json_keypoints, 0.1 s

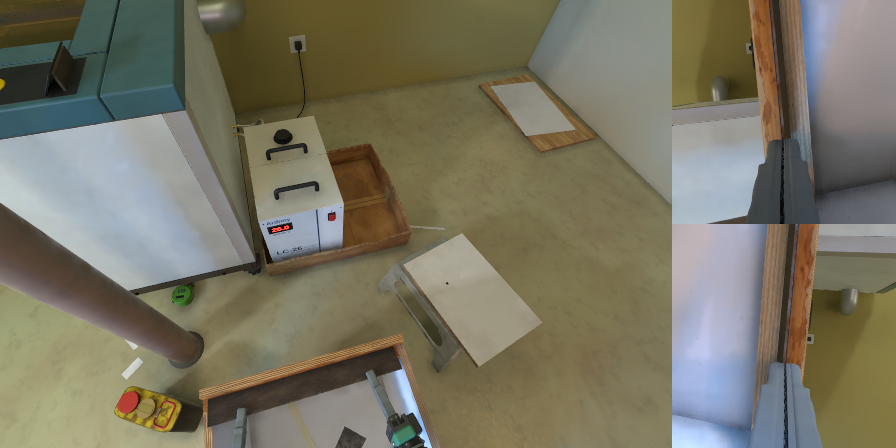R 350 -118 455, 96 17 -22, 22 0 98, 0. L 346 165 455, 96 -15 -22, -22 0 -97, 0. Base. Camera 267 -17 1238, 53 -13 -84, -24 -97 0
{"right": {"points": [234.3, -139.5, 481.3, 347.4, -118.5, 445.4, 351.8, -118.5, 465.2]}, "left": {"points": [230.0, 184.0, 481.5, 343.3, 165.4, 445.2, 347.9, 165.5, 465.0]}, "base": [0.0, 0.0, 0.000]}

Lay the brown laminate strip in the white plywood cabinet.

{"right": {"points": [237.3, -140.2, 481.9, 348.9, -119.3, 439.4, 356.3, -119.2, 472.8]}, "left": {"points": [234.2, 184.0, 481.5, 345.9, 165.4, 438.4, 353.6, 165.5, 471.8]}, "base": [-0.3, 0.1, 0.000]}
